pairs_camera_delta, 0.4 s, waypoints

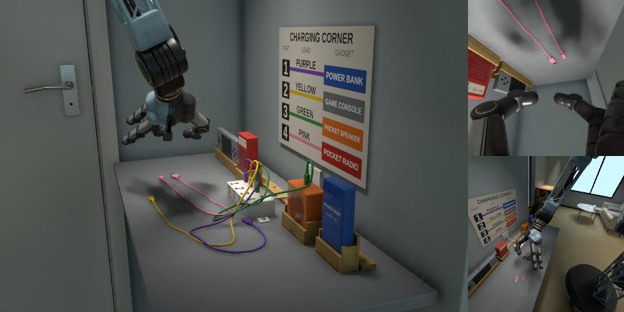R -141 -53 1179, 1 49 87, -100 -5 4, 26, tips 0 -25 158, 30 125 157, 0 24 161, -30 123 159. Camera 393, -2 -96 -27

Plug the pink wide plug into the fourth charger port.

position x=-22 y=+13 z=+51 rotation rx=-5.7 ry=-17.0 rz=-4.4 grip=+1 thumb thumb_x=+0 thumb_y=+0 thumb_z=+0 index index_x=+0 index_y=-1 index_z=+0 middle middle_x=+0 middle_y=+0 middle_z=+0 ring ring_x=+0 ring_y=+3 ring_z=-3
